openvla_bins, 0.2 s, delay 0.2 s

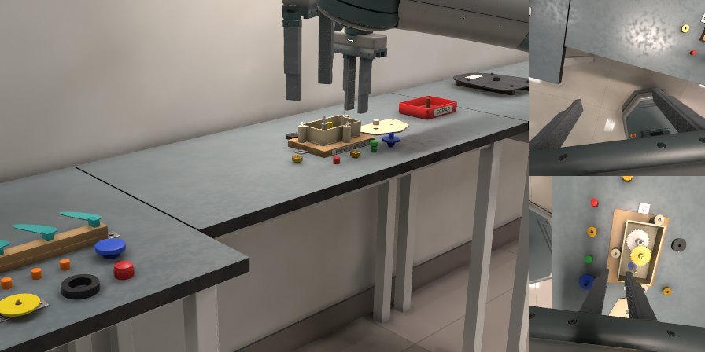R 209 -160 1654, 1 94 33, -65 -25 72, 30. L 78 -156 1234, 1 94 33, 44 -30 85, 128. Camera 491, -1 -94 -33

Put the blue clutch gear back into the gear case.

144 140 129 128 128 128 60 128 128 128 128 128 128 255
